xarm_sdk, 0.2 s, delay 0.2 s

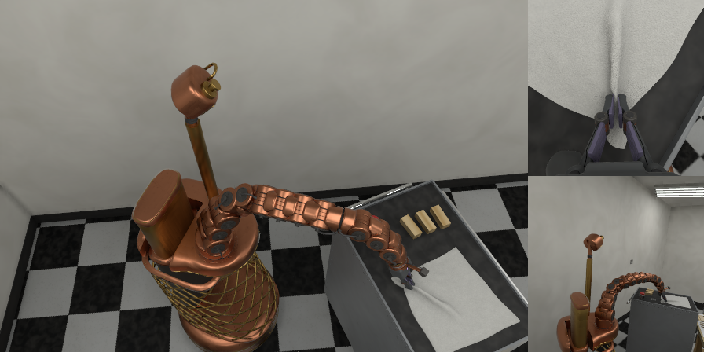R 813 86 981, 49 -9 -87, -19 -98 0, 5. Camera 639 -635 2572, -27 50 -82, 92 39 -6
arm.set_servo_cartesian([813.4, 86.3, 981.1, -179.7, -30.0, -11.0])
arm.set_gripper_position(41)

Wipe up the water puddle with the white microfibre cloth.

arm.set_servo_cartesian([798.8, 99.9, 994.0, -180.0, -29.6, -10.4])
arm.set_gripper_position(36)
